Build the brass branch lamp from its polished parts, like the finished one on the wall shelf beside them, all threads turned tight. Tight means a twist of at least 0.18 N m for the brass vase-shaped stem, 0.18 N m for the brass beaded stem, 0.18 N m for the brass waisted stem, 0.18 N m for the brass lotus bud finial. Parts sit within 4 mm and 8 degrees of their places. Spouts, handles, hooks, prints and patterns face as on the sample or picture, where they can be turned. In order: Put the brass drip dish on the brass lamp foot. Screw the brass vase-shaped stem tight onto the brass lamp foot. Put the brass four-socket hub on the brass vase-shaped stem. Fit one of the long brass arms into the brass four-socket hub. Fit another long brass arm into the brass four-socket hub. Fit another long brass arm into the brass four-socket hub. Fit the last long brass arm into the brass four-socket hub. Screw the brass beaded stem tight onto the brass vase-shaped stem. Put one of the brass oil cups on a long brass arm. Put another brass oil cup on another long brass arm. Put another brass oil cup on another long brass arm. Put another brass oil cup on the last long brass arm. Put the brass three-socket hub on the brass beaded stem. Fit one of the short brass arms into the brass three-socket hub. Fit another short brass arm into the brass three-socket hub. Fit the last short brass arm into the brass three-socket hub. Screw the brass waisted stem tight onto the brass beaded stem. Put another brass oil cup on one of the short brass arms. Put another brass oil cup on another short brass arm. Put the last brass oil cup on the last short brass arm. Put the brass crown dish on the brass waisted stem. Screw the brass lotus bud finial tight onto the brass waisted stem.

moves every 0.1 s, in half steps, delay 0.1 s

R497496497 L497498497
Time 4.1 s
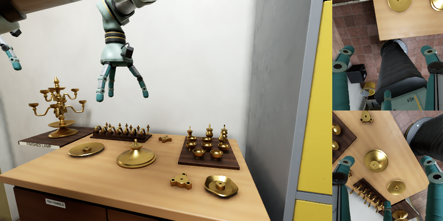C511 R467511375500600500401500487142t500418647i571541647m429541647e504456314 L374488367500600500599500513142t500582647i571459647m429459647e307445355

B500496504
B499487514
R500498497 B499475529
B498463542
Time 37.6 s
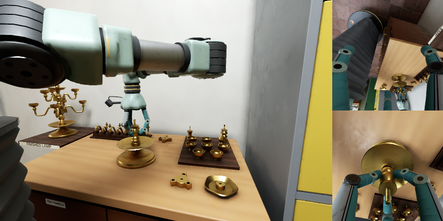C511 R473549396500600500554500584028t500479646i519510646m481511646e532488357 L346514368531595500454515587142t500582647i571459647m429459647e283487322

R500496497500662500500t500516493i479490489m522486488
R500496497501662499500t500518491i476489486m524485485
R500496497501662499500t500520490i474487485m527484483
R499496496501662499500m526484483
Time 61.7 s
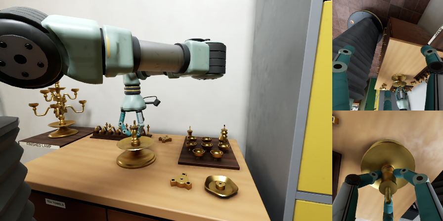C511 R473550396500600500462500408027t500479646i521509646m483512646e532489357 L346514369531595500454515587142t500582647i571459647m429459647e283487322

R499496496500510500500
hold
Rt501523488i467490480m521477483
hold
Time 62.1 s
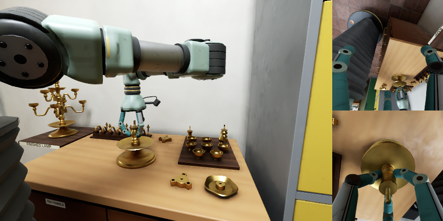C511 R473550396500600500459500409027t500479646i521509646m483512646e532489358 L346514369531595500454515587142t500582647i571459647m429459647e283487322

hold
Rt501518492i474492487m518485488
Rt500506498i491497497m506493497
Rt500499500i501500500m499500500
Rt500498500i501501500m498501500
R502494496t500497500i502502500m497501500
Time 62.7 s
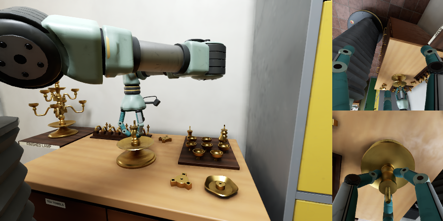C511 R473550396500600500458500409031t500476647i523509647m482513646e532489358 L346514369531595500454515587142t500582647i571459647m429459647e283487322

R502488496t500497500i502503500m496502500
R502470496
R500446497t500497500i502502500m497501500
R501414499t500490499i508506499m490505500
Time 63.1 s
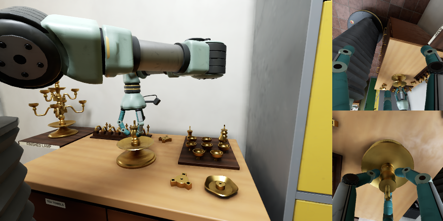C511 R473548396500600499458499409038t500473647i525512647m478514646e532488357 L346514369531595500454515587142t500582647i571459647m429459647e283487322

R505392506500498500500t500486500i512508500m487507501
R516398520500494500500i510507500m488506500
R528426542500488500500m493503500
R545478570500482500500i502502500
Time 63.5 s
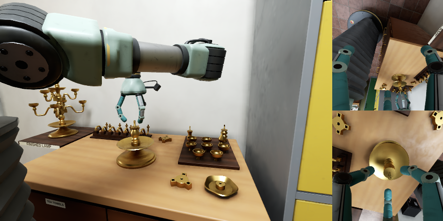C511 R474534398500600500459500409064t500460647i535519647m466521647e531489359 L346514368531595500454515587142t500582647i571459647m429459647e283487322

R561526593500476500500t500499500
R575566611500470500500
R582588621500468500500
R586598625501466499500
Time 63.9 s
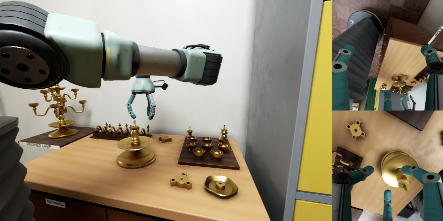C511 R483536412499600499470499405067t500459647i536520647m464521647e530492361 L346514369531595500454515587142t500582647i571459647m429459647e283487322

R584604626501466499500
R583604625503466497500
R579600618503468497500
R565590597503472497500
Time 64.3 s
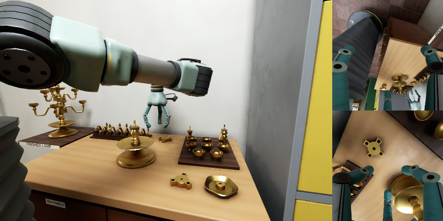C511 R495552431499600498487498401067t500458647i536520647m464521647e525500366 L346514369531595500454515587142t500582647i571459647m429459647e283487322

R551576576503478497500
R533554548
R519534526501492499500
hold
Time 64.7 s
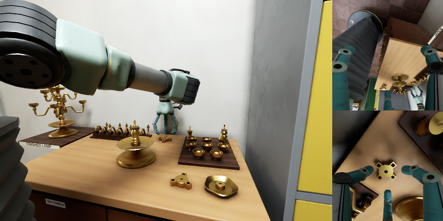C511 R503563443500600499498499400067t500458647i536520647m464521647e517507374 L346514369531595500454515587142t500582647i571459647m429459647e283487322

hold
hold
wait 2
R497502497
R497510497503500500500
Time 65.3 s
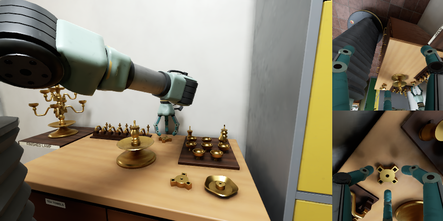C511 R504565444500600499499499400067t500458647i536520647m464521647e516508375 L346514369531595500454515587142t500582647i571459647m429459647e283487322

R497524497
R500534497504498499500
R500538497
R500534497t500505500i496498500m504498500
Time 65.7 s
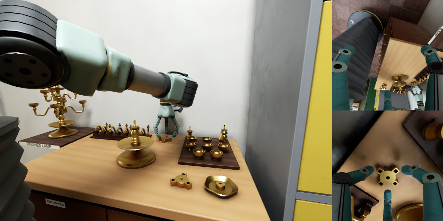C511 R504568444500600500499500400067t500458647i536520647m464521647e516509374 L346514369531595500454515587142t500582647i571459647m429459647e283487322

Rt500511500i491495500m510494500
R499510496t500507498i492496498m508495498
Rt500503500i498499500m502499500
Rt500505499i494497499m506496499
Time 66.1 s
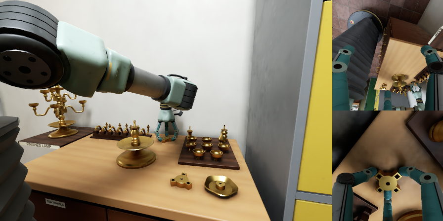C511 R504573444500600501500501400054t500466647i530517647m469518647e516511374 L346514369531595500454515587142t500582647i571459647m429459647e283487322

Rt500515496i483490494m518490494
Rt500523491i472484487m528484487
Rt500525490i470484485m531482485
Rt500523491i472485487m529483486
R499494496
R499488496t500522492m528483487
R497470494t500521492i473486487
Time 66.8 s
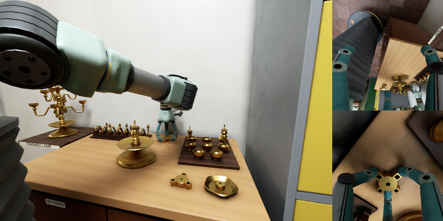C511 R504573444500600501500501400050t500468646i529516646m470518646e516512374 L346514369531595500454515587142t500582647i571459647m429459647e283487322

R493446487
R483416470i473486488m527484487
R470392446500498500500
R451380417500496500500t500520492i474487488
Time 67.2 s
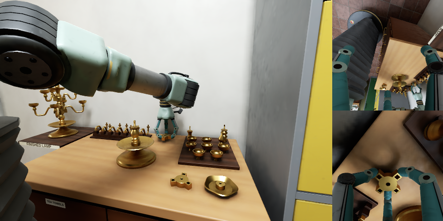C511 R503568443501600501500501400050t500468646i529516646m470518646e517509373 L346514369531595499454515587142t500582647i571459647m429459647e283487322

R438374394500494500500
R427376377499492501500m527483487
R423378367499492501500
R419382362499492501500
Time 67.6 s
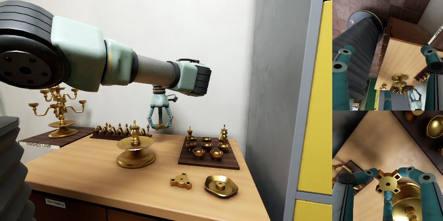C511 R495550431501600502502502400050t500468646i529516646m470518646e525499366 L346514368531595500454515587142t500582647i571459647m429459647e283487322

R419386362499492501500
R422404365499492501500
R430426377499492501500
R443460400
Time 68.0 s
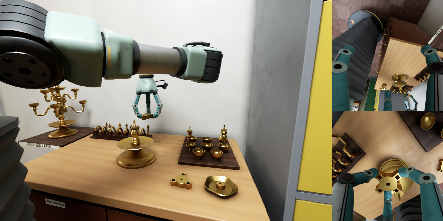C511 R483533411501600502507502400050t500468646i528516646m470517646e530490360 L346514368531595499454515587142t500582647i571459647m429459647e283487322

R459488426499496501500
R475506455
R487512477
R495508488
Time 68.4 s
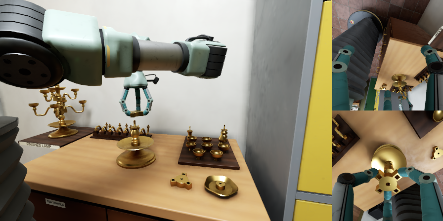C511 R476529399501600501509501400050t500468646i528516646m470517646e532487358 L346514368531595500454515587142t500582647i571459647m429459647e283487322

hold
hold
Ri473487488m528484487
R499496496
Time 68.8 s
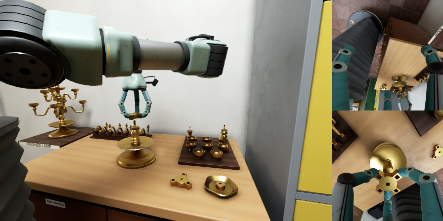C511 R475531398500600501510501400050t500468646i528516646m470517646e532487358 L346514369531595500454515587142t500582647i571459647m429459647e283487322

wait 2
R500498497
R500498497500498500500
R500502497
R500504497
R500510497
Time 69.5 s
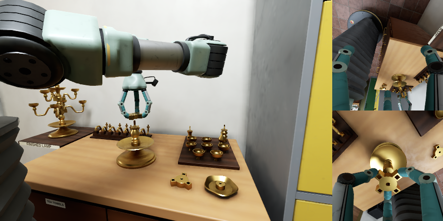C511 R475531398500600501510501401050t500469646i528516646m470518646e532487358 L346514369531595500454515587142t500582647i571459647m429459647e283487322

R500512497
R499518496
R499522496
R499528496500500500500
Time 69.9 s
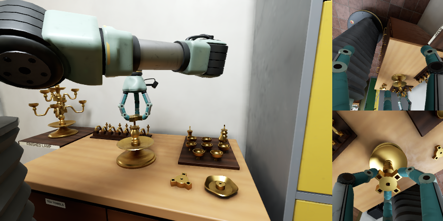C511 R475533398500600501510501401050t500469646i528516646m470518646e532487357 L346514369531595500454515587142t500582647i571459647m429459647e283487322

R499530496
R499526496
R500520494
R502510496
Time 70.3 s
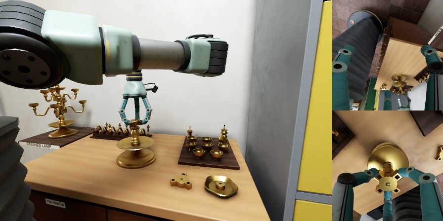C511 R475538398500600500510500401050t500469646i528516646m470518646e532487357 L346514369531595500454515587142t500582647i571459647m429459647e283487322

R500504497
Ri472488488
hold
hold
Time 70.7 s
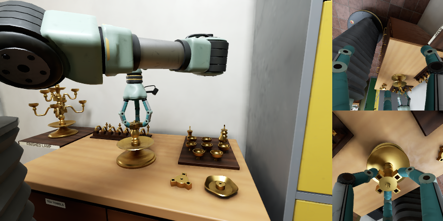C511 R475540398500600501510500401050t500469646i528517646m470518646e533486357 L346514368531595500454515587142t500582647i571459647m429459647e283487322

Rt500510497i485493495m515492495
R500500497500498500500t500499500i500499500m501500500
Rt500498500i501500500m499501500
R500498497t500497500i502501500m498501500
R500496497500500500500t500497500i503502500m498501500
R500488497t500495500i504502500m497502500
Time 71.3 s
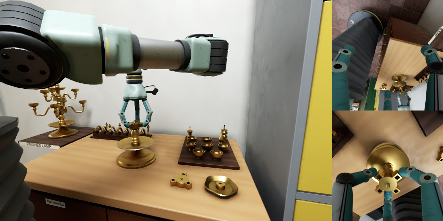C511 R475540398500600500511500401055t500466646i530518646m468519646e532486357 L346514368531595500454515587142t500582647i571459647m429459647e283487322

R500468497500502500500
R499448501500506500500m499500500
R499434517500520500500t500498500
R496436539500538500500t500503500i497498500m503498500
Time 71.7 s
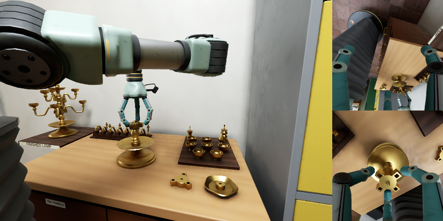C511 R475537398500600500510500401063t500461646i534519646m465520646e532487357 L346514369531595500454515587142t500582647i571459647m429459647e283487322

R493468575499568501500t500511500i490494500m510494500
R487508607497596503500m510494500e440562577
R486552635494620503500t500511500i490494500m510494500e432552582
R484580651493636501500t500511500i490494500m510494500e422544586
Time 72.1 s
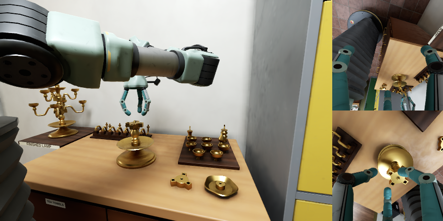C511 R475531407499600500483500401046t500470646i527515646m472516647e527494365 L346514368531595500454515587142t500582647i571459647m429459647e283487322

R485596658494640500500t500502500i496498499m504498499e415546584
R487598654494638497500t500510496i487492494m514492494e406544584
R489590633497618497500t500502500i499500500m502499500e412542570
R492578603497596497500t500508497i491495496m510495496e424532556
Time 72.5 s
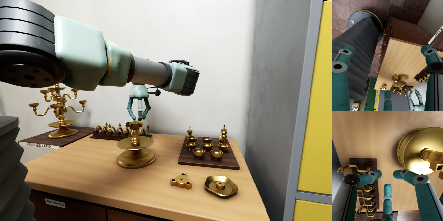C511 R472543430497600496424495435026t500478645i517510645m482510645e516501377 L346514369531595499454515587142t500582647i571459647m429459647e283487322

R494556568499564499500t500498502i503502503m497502503e445524537
R497534538500538500500t500502500i497498499m504498499e465512524
R499516517501518499500t500509496i489493494m512493494e480508513
Rt500501500i499499500m501499500
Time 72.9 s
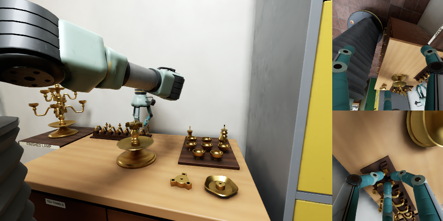C511 R471554444496600495404495472018t500482645i514508645m486508645e506504384 L346514369531595500454515587142t500582647i571459647m429459647e283487322

Rt500496503i506504504m493504504
Rt500493504m490506505
hold
hold
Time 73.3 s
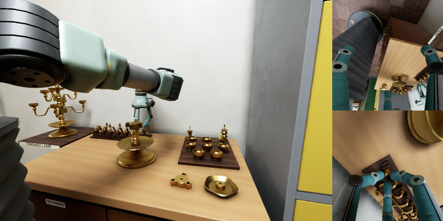C511 R472555445496600496403496475019t500482646i515509646m485508646e506505384 L346514368531595500454515587142t500582647i571459647m429459647e283487322

R499502496
R497508494
R497522494501502501500
R497534494
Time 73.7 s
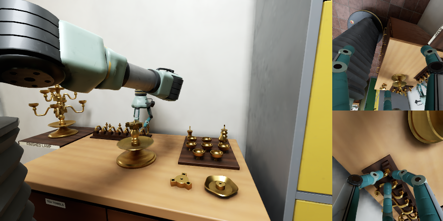C511 R471555445496600496403496475023t500481647i517510647m483510647e506505384 L346514369531595500454515587142t500582647i571459647m429459647e283487322

R499536496
R499532496t500504500i496498500m504498500
R497520497t500505500i495497500
Rt500505500m504497500
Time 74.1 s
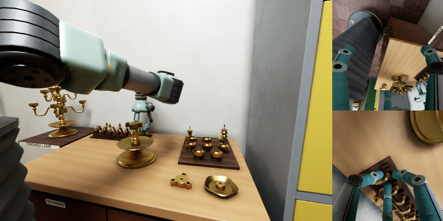C511 R471561445496600497403495476021t500482647i516510647m484510647e506508383 L346514369531595500454515587142t500582647i571459647m429459647e283487322

Rt500505500i495497500m505497500
Rt500505500i496497500
Rt500501499i499499499m501499499
Rt500505497i493496496m507496496
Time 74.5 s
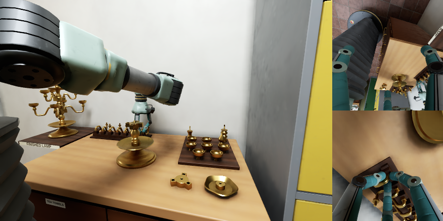C511 R471562445496600497403495476010t500487647i510506647m488507647e506509383 L346514369531595500454515587142t500582647i571459647m429459647e283487322

hold
Rt500507497
R500494497i496498499m506496497
R500488497t500507497i497498499m507495496
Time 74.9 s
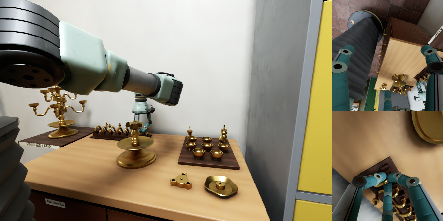C511 R471562445496600497403495476005t500488646i507504645m490506646e506509383 L346514368531595500454515587142t500582647i571459647m429459647e283487322

R500470494t500508497i496497498m509494495
R499448487t500508496i495497497m510493494
R501418466500498500500t500509495i494496496m511492493
R504398442500496500500t500510495i493495496
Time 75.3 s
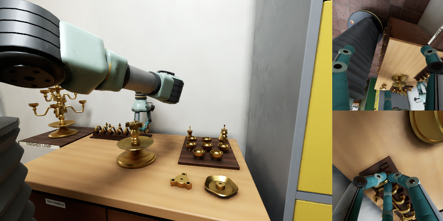C511 R471558444496600497403495476004t500489646i506504645m490506646e506507383 L346514369531595499454516587142t500582647i571459647m429459647e283487322

R507384407501494501500t500511495i492495495m512491492
R508380379501490501500t500511494i491494494m513490491
R510382357501488501500t500512494m514489491
R512388348501488501500t500513493i490493493m515489489
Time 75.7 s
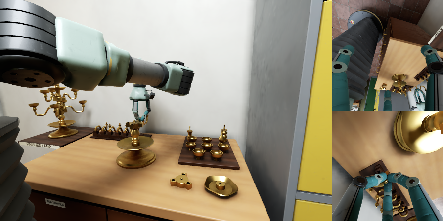C511 R472542432495600497404495473004t500489646i506504645m490506646e514500379 L346514368531595500454515587142t500582647i571459647m429459647e283487322

R512402348500488500500t500514492i489492492m516488488
R510422360500490500500i488492492
R509454389499492501500
R505482420
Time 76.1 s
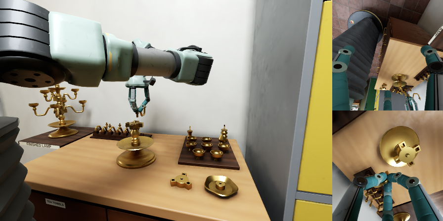C511 R474528410495600498406495467003t500489646i506504645m491506646e525492367 L346514368531595500454515587142t500582647i571459647m429459647e283487322

R502502452499496501500
R501508475
hold
Rt499514492m516487488
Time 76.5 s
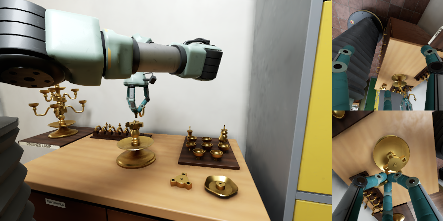C511 R474528403495600497406494465003t500489646i506504645m491506646e530489361 L346514369531595500454515587142t500582647i571459647m429459647e283487322

hold
R499498496
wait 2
Rt499514492i489493493m515486488
R499500499
R500504497500502500500
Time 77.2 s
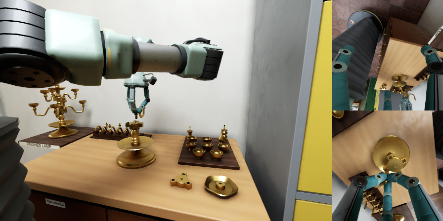C511 R474529402495600497407494465003t500489646i506504645m491505646e530488361 L346514369531595500454515587142t500582647i571459647m429459647e283487322

R499508496
R499512496
R499516496
R499520496t499514492i490493494m515486489
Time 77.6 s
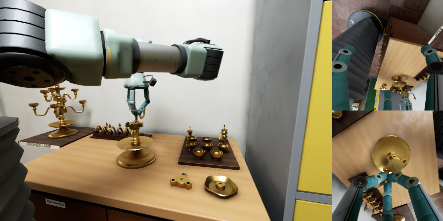C511 R474530402495600497406494466003t500489646i506504645m490505646e530488361 L346514369531595500454515587142t500582647i571459647m429459647e283487322

R499522496
R499520496
R499516496t499514492i491494494m514486489
Rt499514492i492495495
